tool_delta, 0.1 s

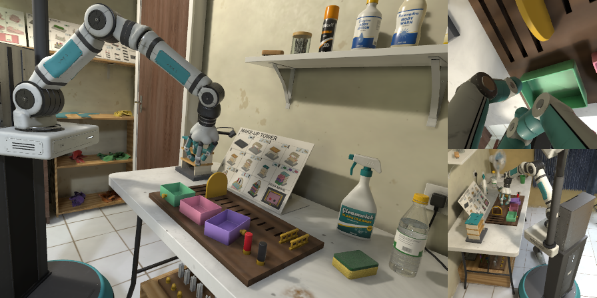R -64 238 940, -10 94 34, -69 18 -70, 29, tips 0 -14 147, -20 7 93, 16 21 147, -15 21 147, -47 -15 147. Base. Camera 1153, 2 20 98, 100 -10 0

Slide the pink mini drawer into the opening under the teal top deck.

R548521508467521510499t500500500i500500501m500501500r499501500l500500500 B500500500
